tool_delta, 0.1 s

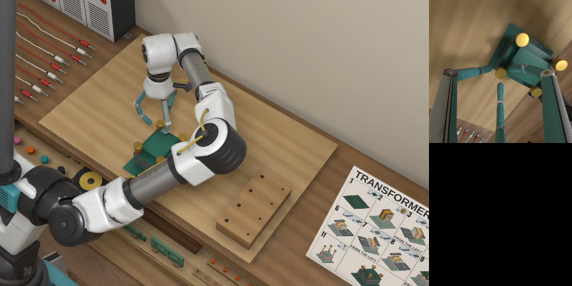R -69 1422 1117, 0 100 0, -59 0 -81, 43, tips 0 -28 199, 25 14 199, -24 14 199. Base. Camera 2343, 5 80 59, 100 -6 0

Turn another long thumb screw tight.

R502500499500500467500t500499500i500499500m500500500 B500500500
